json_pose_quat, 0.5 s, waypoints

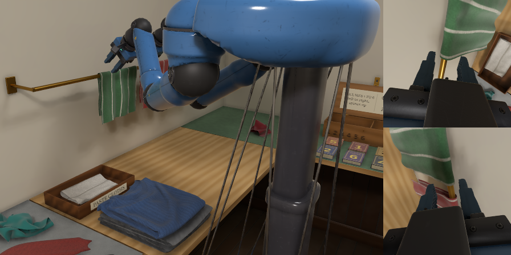R 710 -325 516, 72 1 -69, 69 1 72, 40. L 707 -145 516, 73 1 -69, -69 -1 -73, 40. Base. Camera -361 906 769, 51 -79 -33, -84 -55 2
{"right": {"position": [0.710, -0.325, 0.516], "rotation": [0.276, 0.646, 0.655, 0.279], "gripper": 0.040}, "left": {"position": [0.707, -0.145, 0.516], "rotation": [0.280, -0.653, 0.646, -0.278], "gripper": 0.040}, "base": [0.000, 0.000, 0.000]}

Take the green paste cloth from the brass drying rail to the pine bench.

{"right": {"position": [0.755, -0.324, 0.474], "rotation": [0.269, 0.649, 0.656, 0.275]}, "left": {"position": [0.752, -0.145, 0.473], "rotation": [0.273, -0.657, 0.648, -0.272]}}
